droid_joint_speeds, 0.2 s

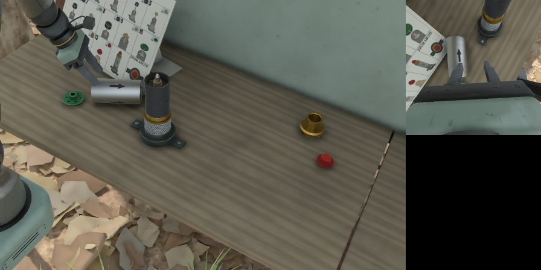R joints -4 19 21 124 -53 48 -56, 470 51 145, 25 -44 -86, -87 -49 0, 48. Torso joints 539. Base. Camera -305 -671 967, 63 31 -71, 50 -87 6

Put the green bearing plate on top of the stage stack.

[-0.44, 0.39, 0.08, -0.18, -0.09, 0.18, 0.58, 0.56, 0.000, 0.000, 0.000, 0.00]
